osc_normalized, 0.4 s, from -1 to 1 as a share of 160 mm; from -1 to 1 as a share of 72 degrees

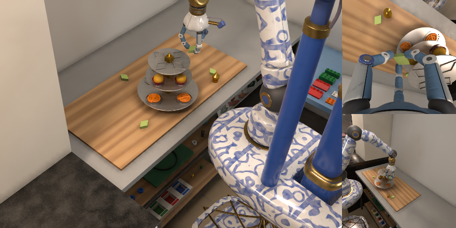R 482 -81 188, 0 0 -100, -1 100 0, 29, tips 0 -21 146, 19 11 147, -20 11 147. Base. Camera -419 944 1188, 50 -51 -71, -69 -72 4

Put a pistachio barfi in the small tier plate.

[0.065, 0.370, 0.205, -0.002, 0.000, 0.057, 0.80, 0.000, 0.000, 0.000, 0.000, 0.000, 0.000, 0.007, -0.008, -0.002, 0.000, 0.000, 0.000]
